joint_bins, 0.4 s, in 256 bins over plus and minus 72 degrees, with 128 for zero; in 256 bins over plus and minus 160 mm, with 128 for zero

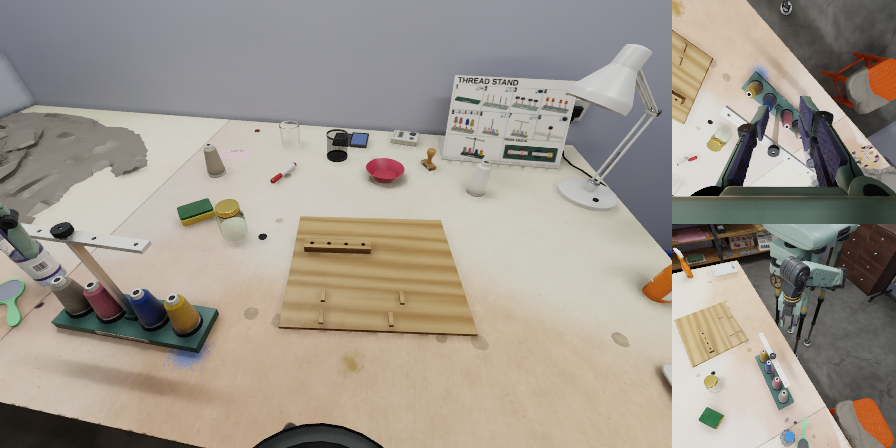R joints -101 112 60 95 63 115 149, 513 328 1102, 0 0 -100, -44 90 0, 38. Torso joints 611. Base. Camera 238 -12 1347, 73 -11 -67, -15 -99 0

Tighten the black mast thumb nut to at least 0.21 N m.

done
